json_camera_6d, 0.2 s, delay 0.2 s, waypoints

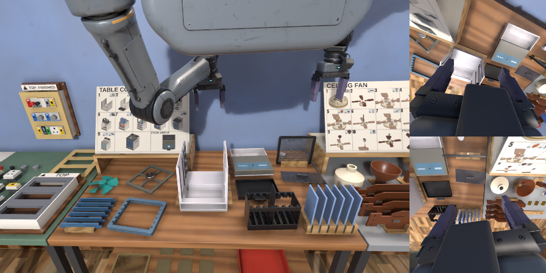R 446 -146 842, 3 90 44, 99 -10 14, 94. L 19 -124 936, 3 90 44, 99 -10 14, 94. Base. Camera 608, -3 -90 -44
{"right": {"position": [0.446, -0.146, 0.842], "rotation": [-0.168, -0.432, 0.886, 0.985, -0.100, 0.138], "gripper": 0.094}, "left": {"position": [0.019, -0.124, 0.936], "rotation": [-0.167, -0.432, 0.886, 0.985, -0.100, 0.137], "gripper": 0.094}, "base": [0.000, 0.000, 0.000]}

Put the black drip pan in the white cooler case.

{"right": {"position": [0.446, -0.133, 0.848], "rotation": [-0.168, -0.432, 0.886, 0.985, -0.099, 0.138], "gripper": 0.094}, "left": {"position": [0.019, -0.124, 0.935], "rotation": [-0.167, -0.432, 0.886, 0.985, -0.100, 0.137], "gripper": 0.094}, "base": [0.000, 0.000, -0.001]}
